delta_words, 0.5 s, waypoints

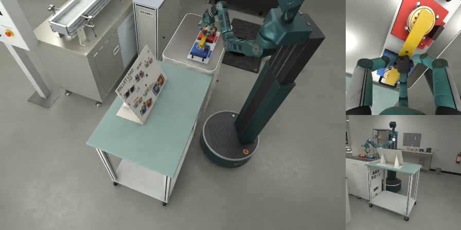R 314 1142 1535, 0 100 0, 91 0 -41, 47, tips 0 -32 152, 28 16 152, -28 16 152. Base. Camera 2128, 4 83 55, 100 -5 0

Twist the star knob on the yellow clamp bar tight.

R up 14 tipaway 0 open 14t500492500i506504500m494503500 B500500500
